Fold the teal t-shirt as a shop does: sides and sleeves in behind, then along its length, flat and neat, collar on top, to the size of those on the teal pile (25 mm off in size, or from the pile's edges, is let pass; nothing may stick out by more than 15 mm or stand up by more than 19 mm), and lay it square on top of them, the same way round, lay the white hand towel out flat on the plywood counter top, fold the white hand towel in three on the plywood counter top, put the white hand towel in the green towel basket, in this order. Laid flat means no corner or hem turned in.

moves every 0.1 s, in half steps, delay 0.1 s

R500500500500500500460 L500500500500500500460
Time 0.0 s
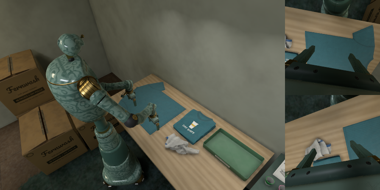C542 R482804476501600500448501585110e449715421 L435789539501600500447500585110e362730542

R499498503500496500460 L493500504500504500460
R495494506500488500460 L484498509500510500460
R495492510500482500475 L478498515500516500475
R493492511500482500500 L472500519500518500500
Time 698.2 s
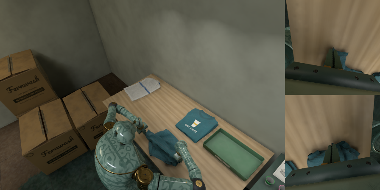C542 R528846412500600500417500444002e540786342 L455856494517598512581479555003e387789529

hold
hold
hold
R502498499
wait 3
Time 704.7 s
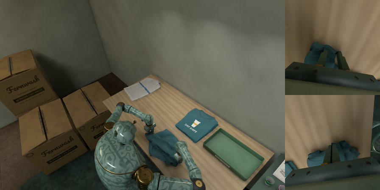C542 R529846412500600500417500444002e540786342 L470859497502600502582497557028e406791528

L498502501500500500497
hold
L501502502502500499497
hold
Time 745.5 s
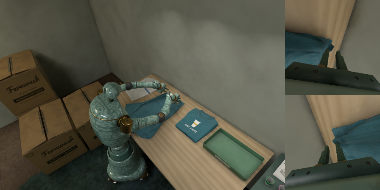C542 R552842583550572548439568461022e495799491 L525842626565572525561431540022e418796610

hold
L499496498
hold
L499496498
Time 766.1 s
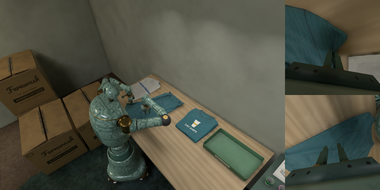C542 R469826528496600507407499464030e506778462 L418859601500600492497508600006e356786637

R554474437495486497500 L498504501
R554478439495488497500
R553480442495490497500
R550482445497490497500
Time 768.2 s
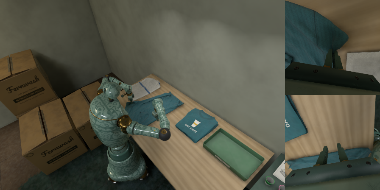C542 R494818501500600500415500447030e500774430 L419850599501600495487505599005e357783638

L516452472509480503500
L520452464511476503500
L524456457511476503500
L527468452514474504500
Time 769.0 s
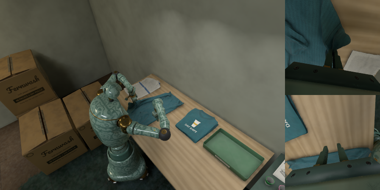C542 R494818501500600500415500447030e500774430 L430838580492599513451485586005e393770631

L530508447513472507500
L527508452511474507500
L524510457511474507500
L522518462509478508500
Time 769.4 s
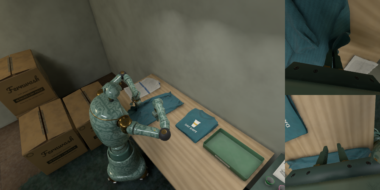C542 R494818501500600500415500447030e500774430 L436840570483597519435474572005e412766619

L519526467509482508500
L516530472509486508500
L515532474506488506500
L512532477506488506500
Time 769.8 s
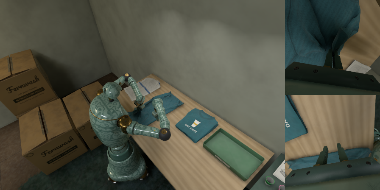C542 R494818501500600500415500447030e500774430 L440847563474594523429465562004e422768609

L509526482506490505500
L503516491
L501506497500498500500
hold
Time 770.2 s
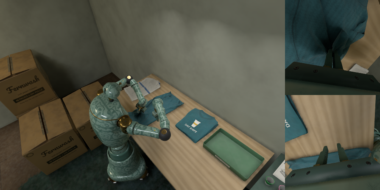C542 R494818501500600500415500447030e500774430 L442851561471593524427462557004e425771605

hold
hold
hold
L503500491501504502500
L511502480503506501500
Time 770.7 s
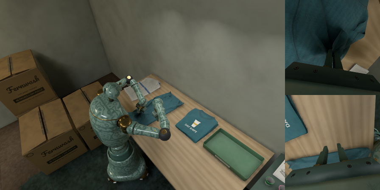C542 R494818501500600500415500447030e500774430 L442851560470592524428462558004e426771604

L515506472503508503500e522514468
L516508472503510503500
L515512474503512503500
L514514477503512503500
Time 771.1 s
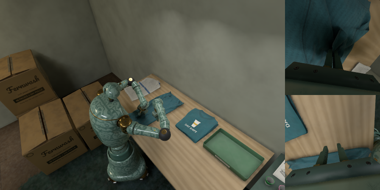C542 R494818501500600500415500447030e501774430 L446853554470591528433458562005e431774596

L511514482503510503500
L509512487503508501500
L504508492
L499502498
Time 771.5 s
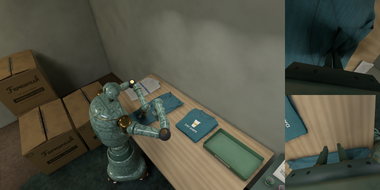C542 R494818501500600500415500447030e501774430 L448856551470590532438456565005e433776591

hold
hold
hold
hold
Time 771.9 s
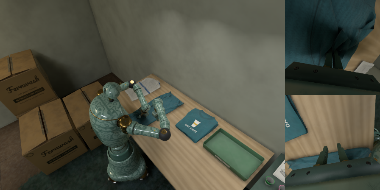C542 R494818501500600500415500447030e501774430 L447856551470590532438456565005e433776591

L500498500497500499515
L500496500494500495500
L499496498492500494500
L499496498492500494500
L499498498494500494500
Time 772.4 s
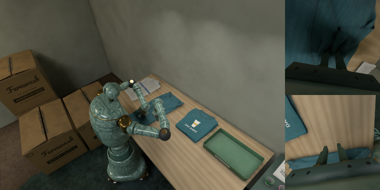C542 R494818501500600500415500447030e500774430 L448855551473592528436461567020e431776595

L499500498494500494500
L503500495491502492500
L506500492489504491500
L510500484486504490500
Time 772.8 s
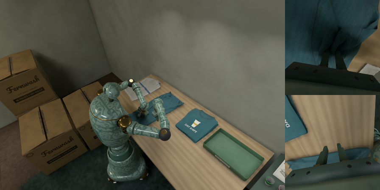C542 R494818501500600500415500447030e500774430 L448855550479595522435469569020e429777599

L514500479486504490500
L518500476488504489500e494522508
L516502478488504487500e492524509
L512502484488504489500
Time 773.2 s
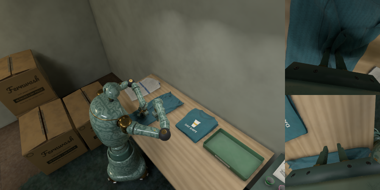C542 R494818501500600500415500447030e500774430 L452855546487598514435481574020e428781601

L507496487489504491500
L504484492
L501472497
L501458497
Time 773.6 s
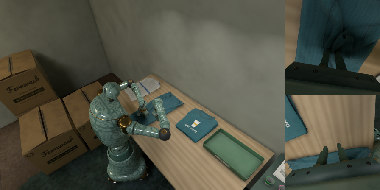C542 R494818501500600500415500447030e500774430 L453853544493599508436489576020e427780603

L499454498
L500470500
L500488500
hold
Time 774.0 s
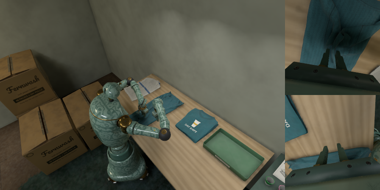C542 R494818501500600500415500447030e500774430 L453846544493599508436489576020e427775603

hold
hold
hold
L495492510499508498510
L489486520497516499500
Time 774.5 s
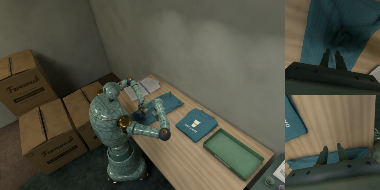C542 R494818501500600500415500447030e500774430 L453845544493599508438490578023e426775604

L487482525497518499500
L485480528498520501500
L485476532498522501500e473498534
L483476533497524499500
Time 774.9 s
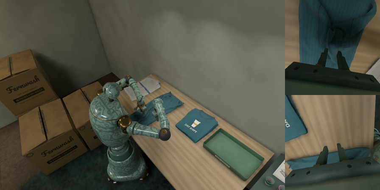C542 R494818501500600500415500447030e500774430 L450841551495600507451492587030e421773611

L482476535496526499500
L483474539496528501500
L481474541498528501500
L479474542497530499500
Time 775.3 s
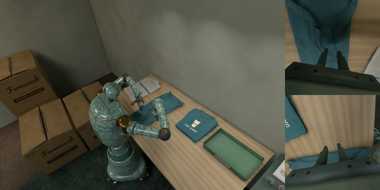C542 R494818501500600500415500447030e500774430 L446835559497600505470495595030e412772619

L478474544496532499500
L478474544496532499500
L478476544496534499500e449508532
L479476546496536501500e447510531
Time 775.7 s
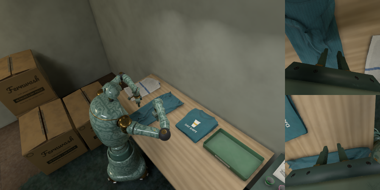C542 R494818501500600500415500447030e500774430 L442829569500600502495498600030e401773627

L479480548496536499500
L479482548497534499500
L477484549498534501500
L479484546500534500500
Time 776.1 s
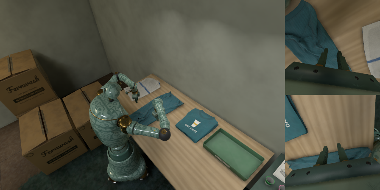C542 R494818501500600500415500447030e500774430 L437825580500600499522501598030e388774633

L479484546500536500500
L481484546501534502500
L481486546501532502500
L482488543500532500500
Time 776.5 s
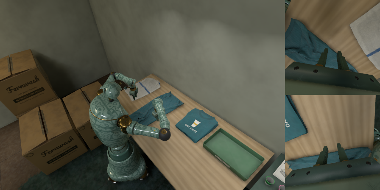C542 R494818501500600500415500447030e500774430 L433822590500600499547500588030e377775636

L481488541500532500500
L483490541500530500500
L485492538500528500500
L486492536502526499500
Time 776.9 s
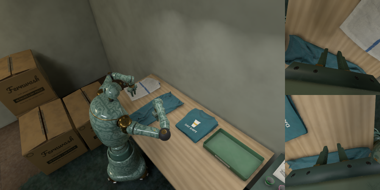C542 R494818501500600500415500447030e500774430 L429820600500600499566501575030e368776638

L485492534502526499500
L487494531500524500500
L488496529500520500500
L489496526500520500500
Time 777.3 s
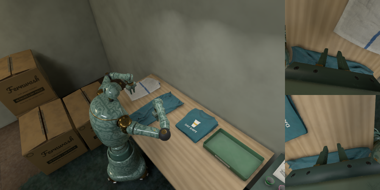C542 R494818501500600500415500447030e500774430 L426819607500600500579500562030e362777638

L491498524501518502500
L491498519501514502500e487510500
L495498512500508500500
hold
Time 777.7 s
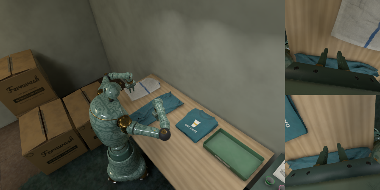C542 R494818501500600500415500447030e500774430 L425818611500600499585500553030e359778638

hold
hold
hold
L505502475
L512504452500498500500
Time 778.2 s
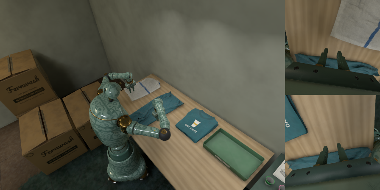C542 R494818501500600500415500447030e500774430 L425819609500600499585500553030e361778638

L517504440
L518504436500496500500
L518508430
L521510426500496500500
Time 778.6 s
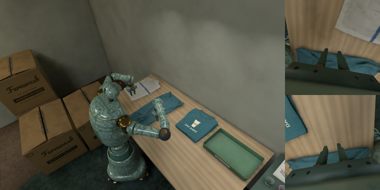C542 R494818501500600500415500447030e500774430 L429820595500600500584500555030e372778637

L523512424500496500500
L521514420499496498500
L521516420499494498500
L522520422
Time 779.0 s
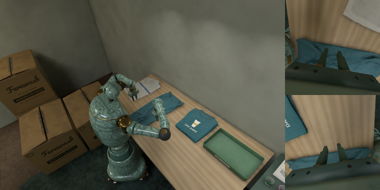C542 R494818501500600500415500447030e500774430 L434823578500600500582500558030e389778633

L521522425500496500500e575516466
L520524429500494500500
L518528436499494498500
L515528441499494498500
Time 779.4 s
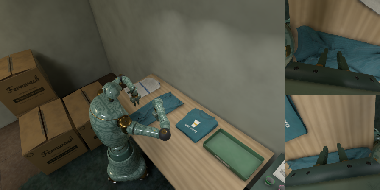C542 R494818501500600500415500447030e501774430 L439829562500600501579500561030e405781625

L513530448
L512530457498496501500
L508532466499494498500
L507532475499494498500
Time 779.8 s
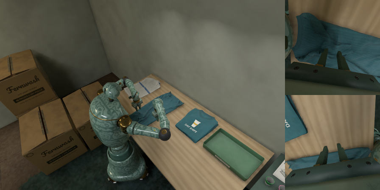C542 R494818501500600500415500447030e501774430 L442836552500600501577500564030e413785618

L504530484500496500500e507532487
L501532491500496500500
L499532496
L497534499
